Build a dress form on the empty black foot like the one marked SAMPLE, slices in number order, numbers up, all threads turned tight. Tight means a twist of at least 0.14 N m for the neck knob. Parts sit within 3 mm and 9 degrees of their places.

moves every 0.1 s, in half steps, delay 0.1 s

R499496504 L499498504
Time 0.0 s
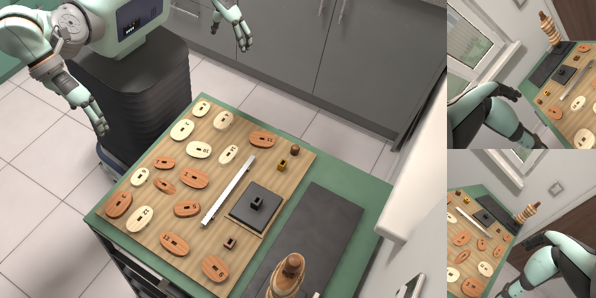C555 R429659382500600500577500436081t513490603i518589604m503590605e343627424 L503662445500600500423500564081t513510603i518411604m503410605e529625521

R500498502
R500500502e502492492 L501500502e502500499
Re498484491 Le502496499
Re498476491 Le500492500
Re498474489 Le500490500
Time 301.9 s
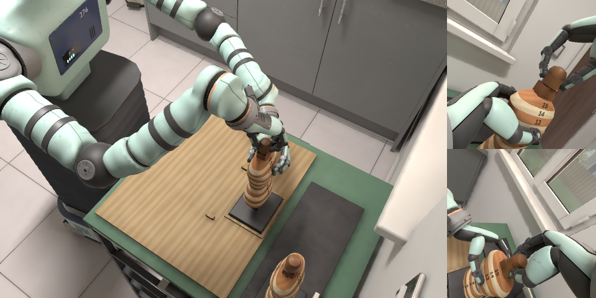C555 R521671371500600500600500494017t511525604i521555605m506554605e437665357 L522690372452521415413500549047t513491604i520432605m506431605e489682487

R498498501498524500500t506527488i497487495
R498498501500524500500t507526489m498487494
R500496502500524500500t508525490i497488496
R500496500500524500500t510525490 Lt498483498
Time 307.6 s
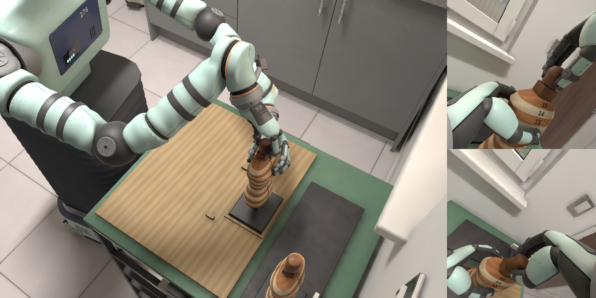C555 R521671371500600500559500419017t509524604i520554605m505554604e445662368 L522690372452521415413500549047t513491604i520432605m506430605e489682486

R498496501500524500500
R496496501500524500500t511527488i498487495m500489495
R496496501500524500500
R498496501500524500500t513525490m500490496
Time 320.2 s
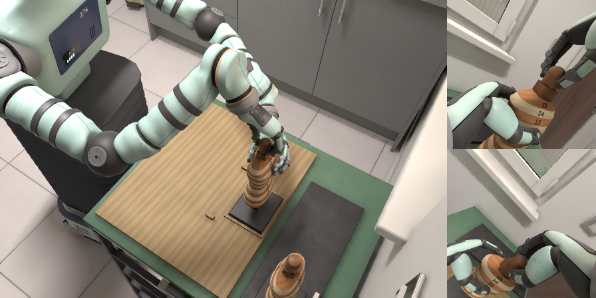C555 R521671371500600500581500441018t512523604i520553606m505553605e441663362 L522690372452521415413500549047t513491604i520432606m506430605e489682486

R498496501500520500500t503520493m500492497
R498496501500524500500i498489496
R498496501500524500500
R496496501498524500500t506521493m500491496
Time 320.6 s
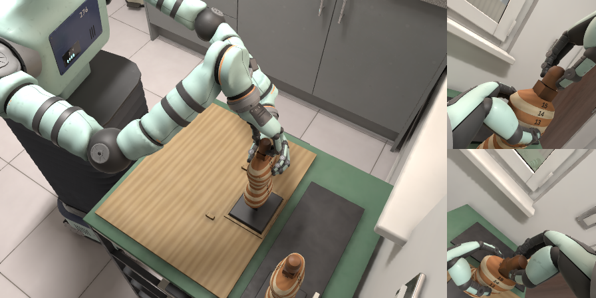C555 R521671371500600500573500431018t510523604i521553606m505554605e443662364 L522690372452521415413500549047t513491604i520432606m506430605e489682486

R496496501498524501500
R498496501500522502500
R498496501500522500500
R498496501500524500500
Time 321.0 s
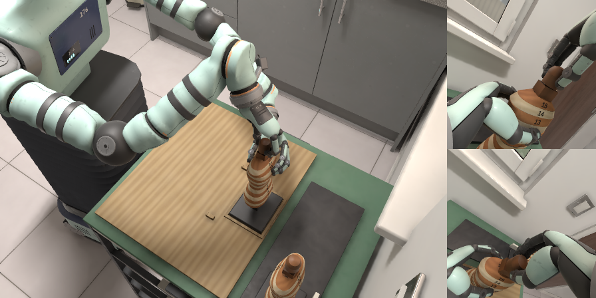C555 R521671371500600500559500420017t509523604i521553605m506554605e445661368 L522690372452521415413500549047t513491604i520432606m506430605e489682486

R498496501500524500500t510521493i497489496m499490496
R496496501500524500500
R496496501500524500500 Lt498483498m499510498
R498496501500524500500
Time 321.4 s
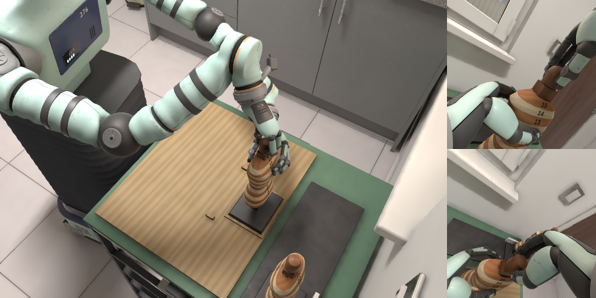C555 R521671371500600500544500410017t508524604i520553605m506553605e447660372 L522690372452521415413500549047t513491604i520432606m506430605e489682487

R498496501500522500500t513521493
R495496503498514500500
hold
Rt513520493m499496498 Lt498482498i499510499m499512498
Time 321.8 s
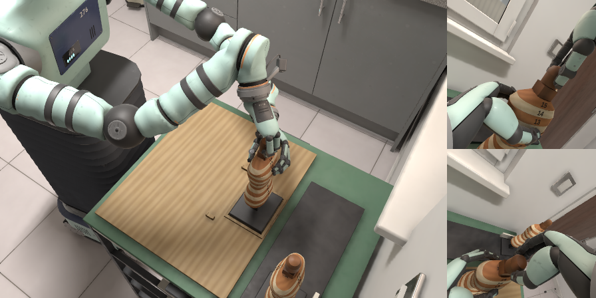C555 R521671371500600499531499405015t508524604i520553605m506550604e449659376 L522690372452521415413500549047t513490604i520431606m506430605e489682487

hold
Rt509514496i499491497m500498499 Lt498481497i499511498m500513497
Rt503505499i499497499m501500500 Li499512498
Rt499499500i499500500m501502501 Lt498479496i499513498m500515497
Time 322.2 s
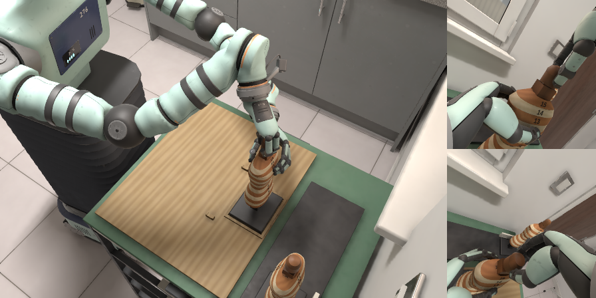C555 R521671371500600499530499405015t510524604i520554605m505549603e449659376 L522690372452521415413500549047t513489604i520431606m506429605e489682487

Rt499498500i499501500m500502501 Lm499514497
R497496503502500500500t500498500i500501500m500503501 Lt498480496
Rt501498500i500502500m500503500 Lt498480497i499511499
Rt502495500i500505500m500507500
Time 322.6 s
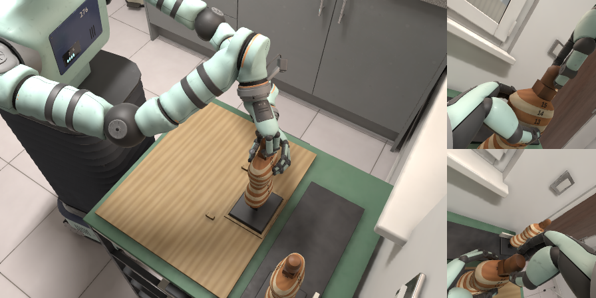C555 R521671371500600500530500405020t508521604i520556606m505552604e449659377 L522690372452521415413500549047t513490604i521432605m506430605e489682487

Rt503493500i500507500m500511500 Lt498481497m500512498
Rt503495501m500511501 Lt497482497i499509499m500511498
Rt502498501m500506501 Lt497482497m500510498
Rm500501501 Lt497483497i499508499
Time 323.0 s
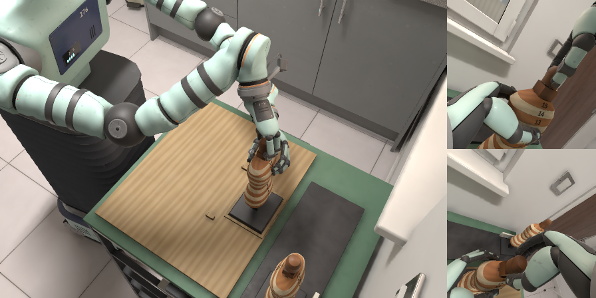C555 R522671371500600500530500405035t511515604i520562606m505563605e449659377 L522690372452521415413500549047t513491604i521432605m506430605e489682487

Rt501501500
R496498501 Lt497483498
hold
hold
Lt498481497
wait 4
R494498501
hold
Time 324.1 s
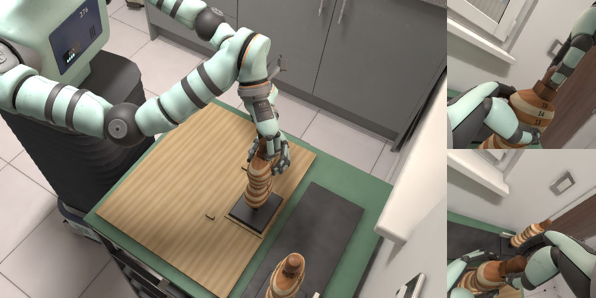C555 R522671371500600500530500405034t512516605i520563606m505563605e449659377 L522690372452521415413500549047t513491604i521432605m506430605e489682487

hold
hold
R494496501500480500500
R494496501500458500500
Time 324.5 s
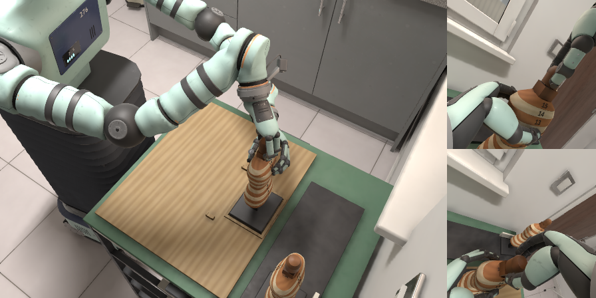C555 R521671371500600500532500405034t512516605i520563606m505563605e449659376 L522690372452521415413500549047t513491604i521432605m506430605e489682487

R494498499500438500500
R496498499500424500500
R496498499502418500500
R496496499502416500500
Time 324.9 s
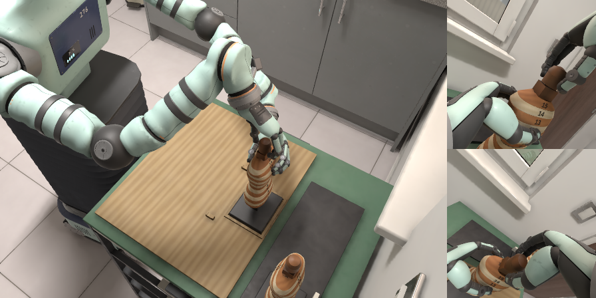C555 R521671371500600499574500433034t512516605i520563606m505563605e443663366 L522690372452521415413500549047t513491604i521432605m506430605e489682487

R498494500502418499500
R498496500502420499500
R498498500500432498500
R498496500500448498500
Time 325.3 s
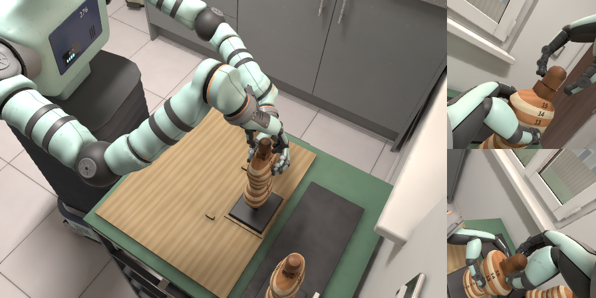C555 R521671371500600500599500488034t512516605i520563606m505563605e438665357 L522690372452521415413500549047t513491604i521432605m506430605e489682487

R498496500502472500500
hold
hold
hold
hold
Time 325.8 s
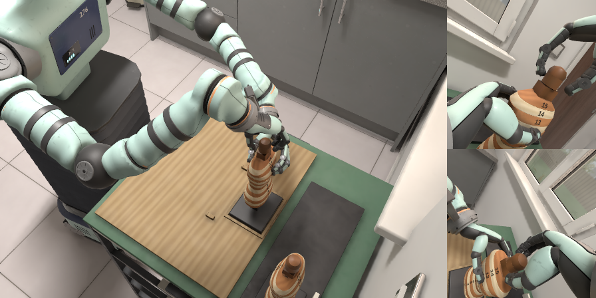C555 R521671371500600500600500506034t512516605i520563606m505563605e437665356 L522690372452521415413500549047t513491604i521432605m506430605e489682487

R500498502
hold
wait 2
R500496500t500506500i500494500m500494500
Rt500511500i500489500m500489500
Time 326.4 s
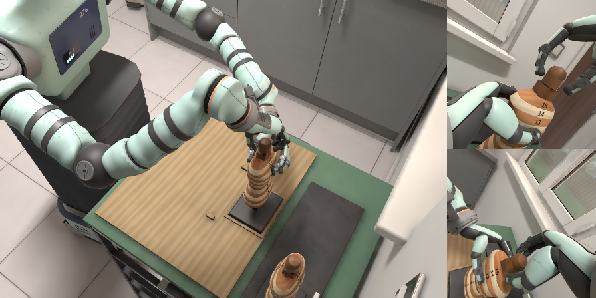C555 R521671371500600500600500505034t512516605i520563606m505563605e437665356 L522690372452521415413500549047t513491604i521432605m506430605e489682487

R500498502500502500500t501509498i500496499m500496499
Rt500501500i500498500m500498500
R498498501500502500500t500501499i500498499m500499499
Rt501513497i499490498m500492498
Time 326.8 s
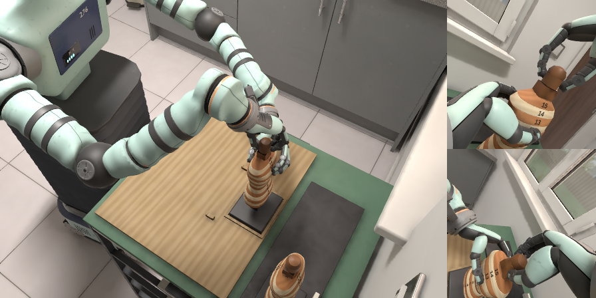C555 R521671371500600500600500504022t512522604i520557605m505556605e437665357 L522691372452521415413500549047t513491604i521432605m506430605e489682487

R498496501500502500500t503526491i498485496m499486495
Rt504533486i498482494m499484493 Lt498482497i498508499
hold
hold
Rt504530487
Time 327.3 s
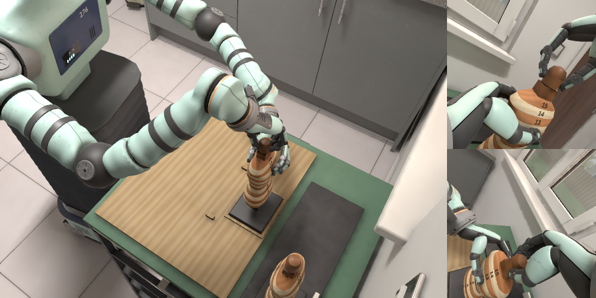C555 R521671371500600500600500503017t512524604i521554605m505553605e437665356 L522690372452521415413500549047t513491604i520432605m506431605e489682487

Rt504527488i497486495m500487494
R498496500500502500500t504524491i497487496m500489495
R498496500500510500500t503522492i497488496m500490496
R498496501500520500500t503520492i497489496
R500496502498522500500t503519493m499491496 Lt498483498
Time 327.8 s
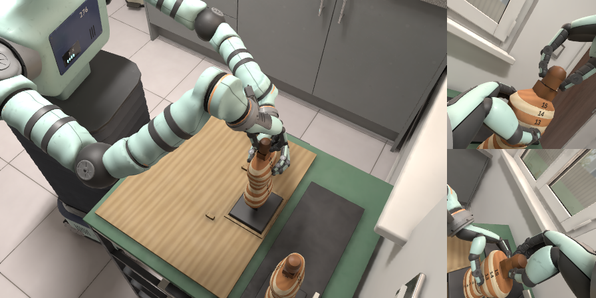C555 R521671371500600500600500498017t512524604i521555605m506553605e437665356 L522690372452521415413500549047t513491604i520432605m506430605e489682487

R500498502500522500500t504518494i498490497
R498496501500524500500t505519494i498490497
R498496501500524500500m500492497
R498496501500524500500t506522492i498489496m500491496
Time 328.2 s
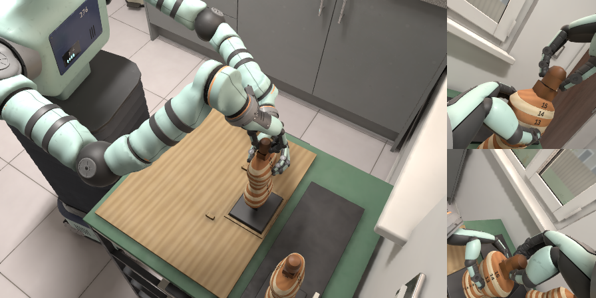C555 R521671371500600500598500480017t510524604i521554605m505553605e437665357 L522690372452521415413500549047t513491604i520432605m506430605e489682486

R498496501500524500500t507522492
R498498501500524500500 Lt498482497
R497496503500522500500t508523492i497489496m499491496
R498496501500522500500i497488496m499490496
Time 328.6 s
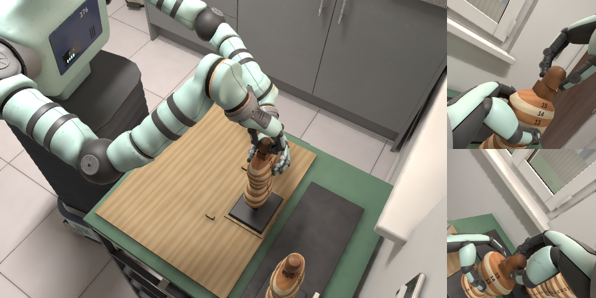C555 R521671371500600500593500463016t509524604i521553605m506553605e438664358 L522690372452521415413500549047t513491604i520432605m506430605e489682487

R500496502498524500500t510523491
R500496502498524500500t511522492
R498496501500522500500
R498496501500514500500t512521492m500493497
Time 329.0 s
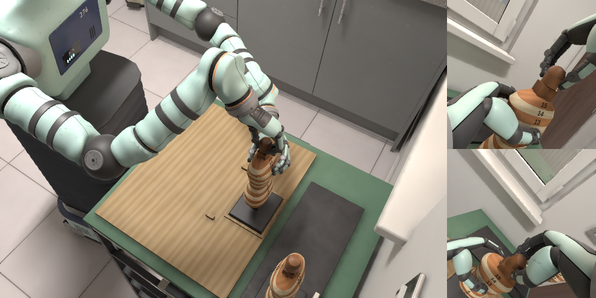C555 R521671371501600500585499447015t508525604i521554605m505551604e440663360 L522690372452521415413500549047t513491604i520432605m506430605e489682487

Rt511520493m500496498
Rt510518494m501500500
Rt510517495m500501501
Rt507512496i498491497
Rt502504499i499497499m500499500
Rt500500499i500501500m500500499
R499496504t500499500i500501500m500501499
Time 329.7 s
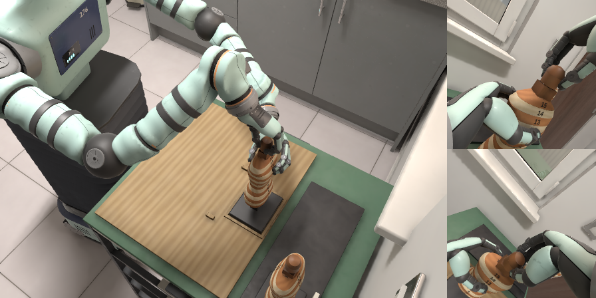C555 R521671371501600499583499444014t510525604i521555605m505548603e440663361 L522690372452521415413500549047t513491604i520432605m506430605e489682487

Rt501498500i500502500m500502500
Rt501498500i500502500m500503500
Rt502495500i500505500m500508501
Rt503488500i500510500m500517501
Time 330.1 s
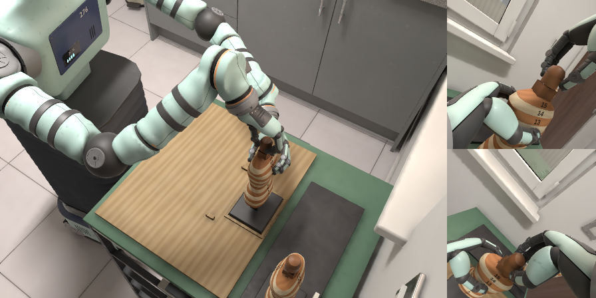C555 R521671371501600499583499444019t509522604i521558605m505551603e441663361 L522690372452521415413500549047t513491604i520432605m506430605e489682487

Rt504487500m500519501
Rt502492500m500512501
Rt501498501i499502500m501503501
Lt498483498i500508499
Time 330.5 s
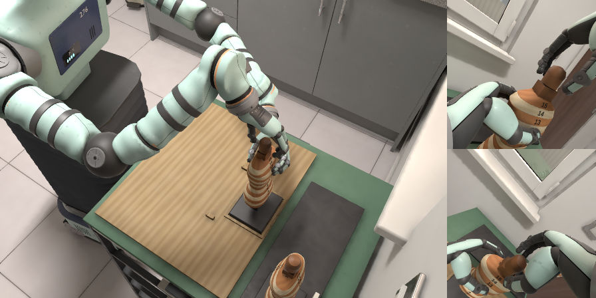C555 R522671371501600500583499444045t513511604i521567606m505568604e441663361 L522690372452521415413500549047t513491604i520432605m506430605e489682487

hold
Rt500501500
R498498501
hold
R498496501
hold
R498498501
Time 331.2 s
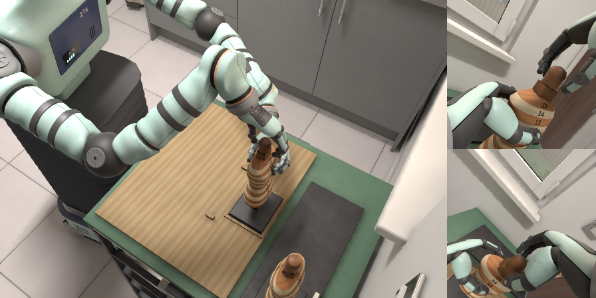C555 R522671371501600500583499444042t513512605i520567606m506566605e441663361 L522691372452521415413500549047t513491604i521432605m506431605e489682487

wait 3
Rt500505500i500494500m500495500
R496498501500502500500t500511500i500489500m500489500
Rt500512500i500488500m500488500
R498498501500502500500t500511500m500490500
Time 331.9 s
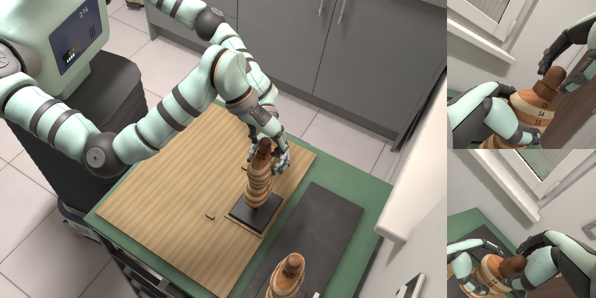C555 R521671371501600500582499443034t513516605i520562606m506562605e441663361 L522691372452521415413500549047t513491604i521432605m506431605e489682487

Rt500508498i500495499m499496499
R498496501500502500500t502518494i499491497m499493497
Rt503528488i498485495m499489494
R498496501500502500500t504529487i498484494m499488494
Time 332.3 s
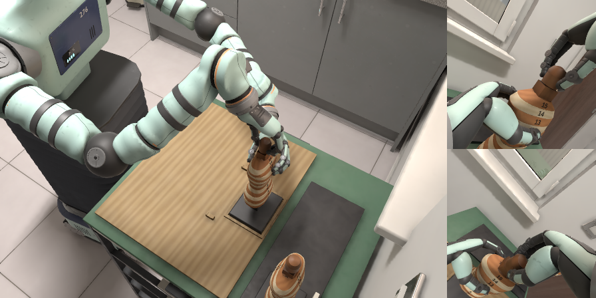C555 R521671371500600500582499442019t513523604i520556605m505554605e441663361 L522691372452521415413500549047t513491604i521432605m506430605e489682487

Rt504530486i497482493m500486493
R498496501500502500500m500486494
Rt504529487
R498496501500502500500t503527488i498483494m499487494
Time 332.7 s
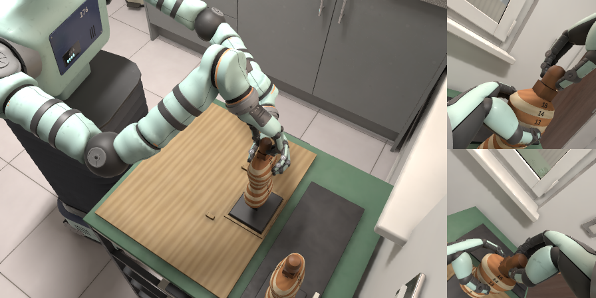C555 R521671371500600500581500441017t513525604i519555605m506554604e441663362 L522691372452521415413500549047t514491604i521432605m506430605e489682487

Rt502521492i499486496m499490496
Rt502517494i499489497m499493497
Rt502516495
Rt502515495i499490497m500494498
R498496500500502500500t502515496
R498496500500510500500
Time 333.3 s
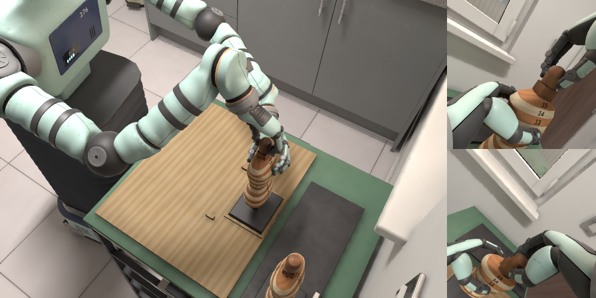C555 R521671371500600500580500441018t512524604i520555605m505554604e441663362 L522690372452521415413500549047t514491604i521432605m506430605e489682487

R498496501500518500500t503516495i498490497
R498496501500522500500
R498496501500524500500
R498496501500524500500t504518494m500493497
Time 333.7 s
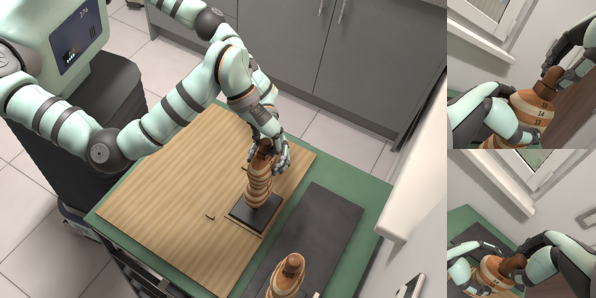C555 R521671371500600500573500431018t511523604i520554605m505553605e442662364 L522691372452521415413500549047t513491604i521432605m506430605e489682487

R498496501500522500500t505520493i498489497m500492497
R496496501500524500500t507523492i498488496m500491496
R496496501500524500500t508524491m499490496
R498496501498524500500t509523492
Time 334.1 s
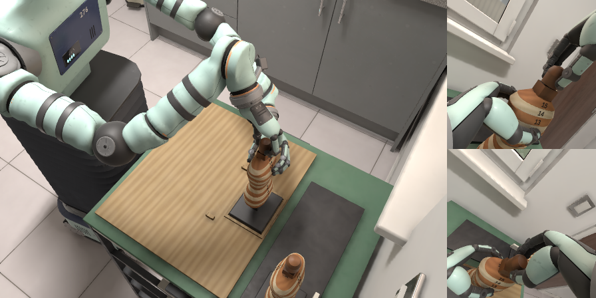C555 R521671371500600500559500419017t509524604i520553605m506554605e445661367 L522691372452521415413500549047t513491604i521432605m506430605e489682486

R498496501498524500500t509522492i498489496
R498496501500524500500t510521493m500492497
R496496501500524500500t511520493i498490497m500493497
R495496503500524500500t511519494
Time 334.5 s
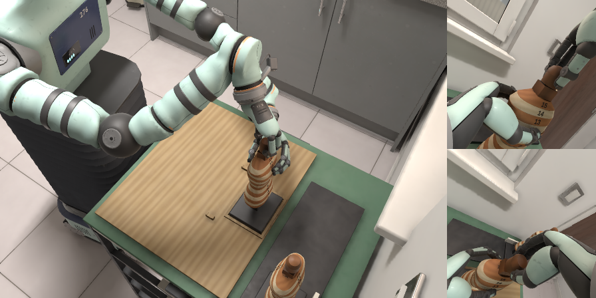C555 R522671371500600500544500410016t508524604i521553605m505552604e447660372 L522691372452521415413500549047t514491604i521432605m506430605e489682486

R497496503500522500500t512518494i497491497m500495498
hold
R496496501500504500500t513516495m500496499
Rm499498499 Lt498483498i498510499m499512498
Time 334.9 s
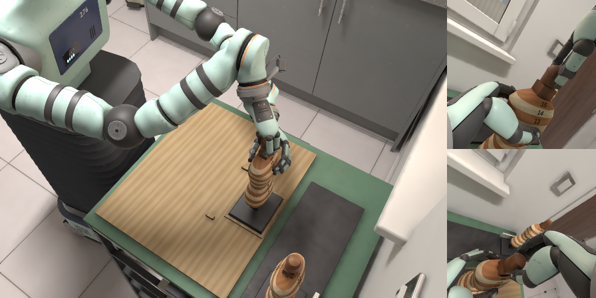C555 R521671371500600500531500405015t509525604i520554605m505551604e449659376 L522690372452521415413500549047t514490604i521431605m506429605e489682487

R497496503
Lt498482497i498511499
Rt508512497i499492498 Lt498481497i499512499m500513498
Rt503504499i500497499m501500500
R497494503t500499500i500501500m500501500
Rt500499500i500501500m500502500
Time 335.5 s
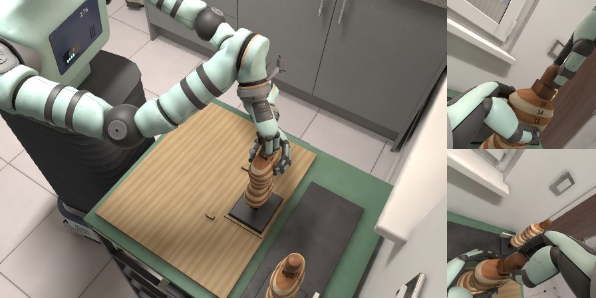C555 R521671371500600500530500405016t509524604i520555606m505550603e449659376 L522690372452521415413500549047t514489604i520431605m506429605e489682487

Rt501498500i500502500m500502500
Rt502498500i500502500m500503500
Rt502495500i500505500m500507501
Rt503493500i500506500m501510501
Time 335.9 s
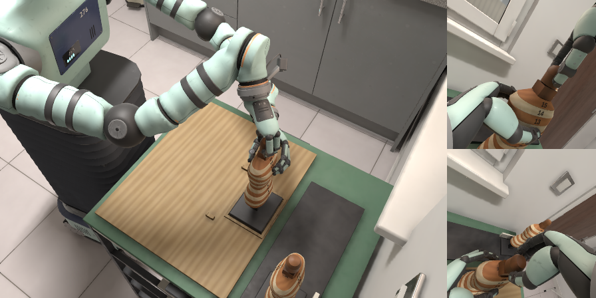C555 R522670371500600500530500405022t510521604i520557606m505554604e449659376 L522691372452521415413500549047t514490604i520432605m506430605e489682487

Rt503495500m501509501 Lt498482497i498510499m499511498
Rm501505501
Rt501500500 Lt498483497i499509499
R496498501
R496500501 Lt498483498m500510498
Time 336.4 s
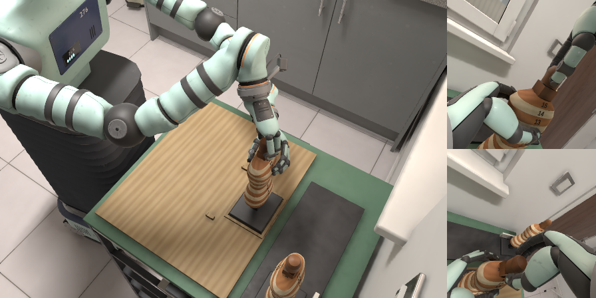C555 R522671371500600500530500405035t513515604i520563606m506563605e449659376 L522690372452521415413500549047t513491604i520432605m506430605e489682487

R494498501
hold
R496496501
R496498501
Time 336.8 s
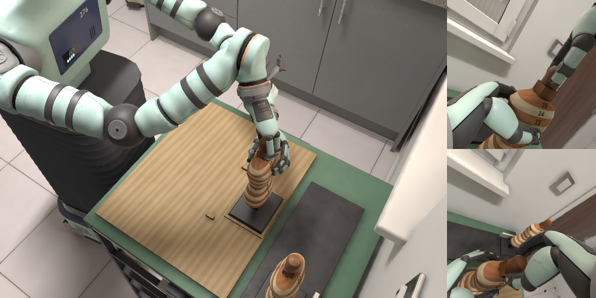C555 R522671371500600500530500405035t513516604i520563606m506563605e449659376 L522690372452521415413500549047t513491604i521432605m506430605e489682487

R496498501 Lt498481497
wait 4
R494496501
hold
hold
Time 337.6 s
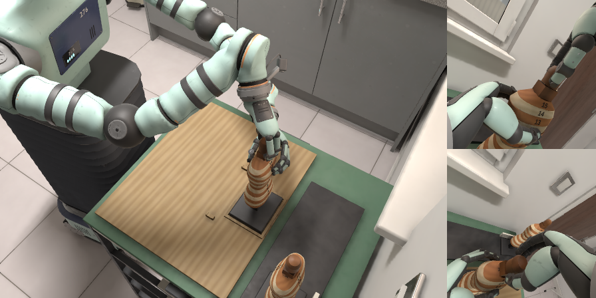C555 R521671371500600500530500405035t513516604i520563606m506563605e449659376 L522690372452521415413500549047t513491604i521432605m506430605e489682487

R495498503500476500500
R495498503500450500500
R494496499500426500500
R494496499500408500500
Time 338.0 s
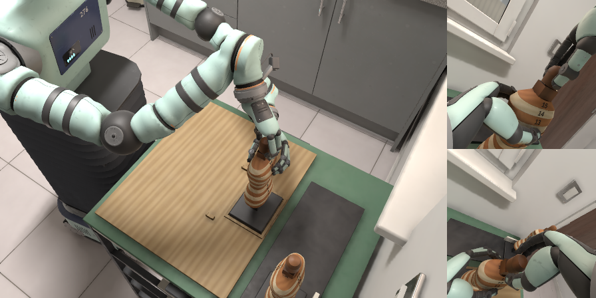C555 R521671372500600500547500412035t513516604i520563606m506563605e446661371 L522690372452521415413500549047t513491604i521432605m506430605e489682487

R496498499502402500500
R498498500502400500500
R498496500502400500500
R498496500500402498500
